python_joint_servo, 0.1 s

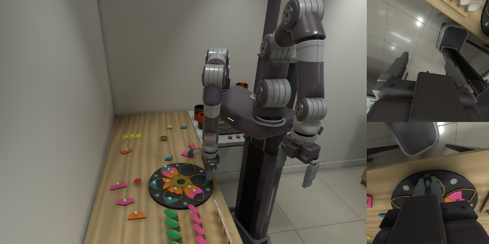R joints -54 59 31 100 1 -9 -112, 227 41 836, 0 0 -100, 25 97 -1, 19. L joints 70 -11 46 120 0 25 -70, 141 408 1097, 0 0 -100, 0 -100 0, 94. Torso joints 863. Base. Camera 705 793 1574, -37 -81 -45, -91 42 0
right.servo_j([-0.942, 1.033, 0.539, 1.738, 0.009, -0.165, -1.953])
right.gripper.move(0.019)
left.servo_j([1.215, -0.200, 0.807, 2.102, -0.001, 0.433, -1.214])
left.gripper.move(0.094)
torso.move(0.863)
base.move(0.000, 0.000, 0.000)

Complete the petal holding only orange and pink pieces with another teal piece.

right.servo_j([-0.943, 1.014, 0.539, 1.754, 0.009, -0.162, -1.953])
right.gripper.move(0.027)
